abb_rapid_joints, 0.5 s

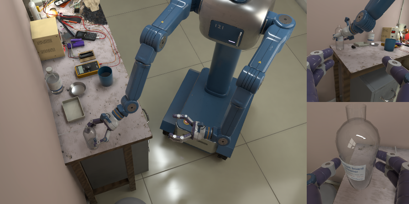R joints 100 6 61 43 34 62, 813 -384 86, 78 -45 -42, -50 -87 0, 64, tips 0 -41 146, 12 41 147, -12 41 147. L joints 92 -8 71 112 -86 -71, 605 -62 101, 24 -97 6, -97 -24 0, 90, tips 0 54 145, 12 -53 146, -12 -53 146. Torso joints 701. Camera 1338 167 1507, -49 -22 -84, -43 90 1
T_ROB_R: MoveAbsJ [99.7,6.1,61.3,42.7,33.6,62.0], vmax, fine, tool0;
T_ROB_R: g_MoveTo 64.0;
T_ROB_R: Set_thumb [0.0,-40.5,145.6];
T_ROB_R: Set_index [11.5,40.6,146.6];
T_ROB_R: Set_middle [-11.5,40.5,146.6];
T_ROB_L: MoveAbsJ [91.9,-7.6,70.6,111.5,-85.9,-71.3], vmax, fine, tool0;
T_ROB_L: g_MoveTo 90.0;
T_ROB_L: Set_thumb [0.0,54.3,145.4];
T_ROB_L: Set_index [11.5,-52.8,146.3];
T_ROB_L: Set_middle [-11.5,-52.8,146.3];
Set_torso [701.4];

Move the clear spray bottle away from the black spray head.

T_ROB_R: MoveAbsJ [98.9,6.3,59.7,42.9,33.0,61.5], vmax, fine, tool0;
T_ROB_R: g_MoveTo 71.3;
T_ROB_R: Set_thumb [0.0,-42.8,145.8];
T_ROB_R: Set_index [11.5,41.4,146.8];
T_ROB_R: Set_middle [-11.5,41.4,146.8];
T_ROB_L: MoveAbsJ [91.8,-7.6,70.5,111.5,-85.9,-71.3], vmax, fine, tool0;
T_ROB_L: Set_thumb [0.0,53.8,144.8];
T_ROB_L: Set_index [11.5,-53.0,146.2];
T_ROB_L: Set_middle [-11.5,-53.0,146.2];
